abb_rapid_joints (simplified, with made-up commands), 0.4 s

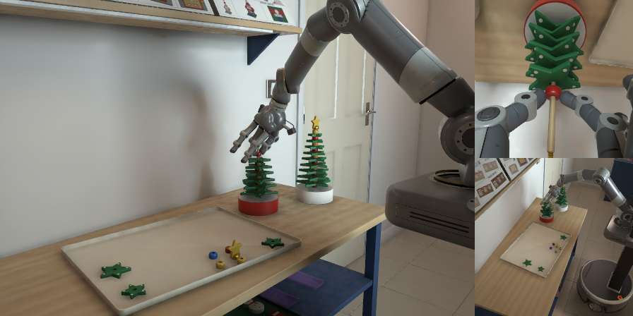R joints -29 38 -42 94 41 42 -147, 768 1 228, 47 6 -88, -13 99 0, 18, tips 0 -23 176, 30 100 174, 0 18 178, -30 100 174. Torso joints 731. Base. Camera -318 916 482, 78 -59 -20, -60 -80 -1
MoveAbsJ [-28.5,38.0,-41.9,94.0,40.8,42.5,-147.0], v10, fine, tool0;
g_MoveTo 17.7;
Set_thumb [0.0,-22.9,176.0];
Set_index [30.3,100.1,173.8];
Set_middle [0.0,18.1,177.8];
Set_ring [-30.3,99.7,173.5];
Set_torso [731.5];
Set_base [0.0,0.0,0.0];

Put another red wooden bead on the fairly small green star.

MoveAbsJ [-27.8,38.4,-40.9,94.5,42.0,41.2,-147.7], v30, fine, tool0;
g_MoveTo 2.9;
Set_thumb [0.0,-18.1,174.1];
Set_index [30.3,101.0,173.1];
Set_middle [0.0,11.6,175.8];
Set_ring [-30.3,101.5,173.2];
Set_base [0.1,0.0,0.0];
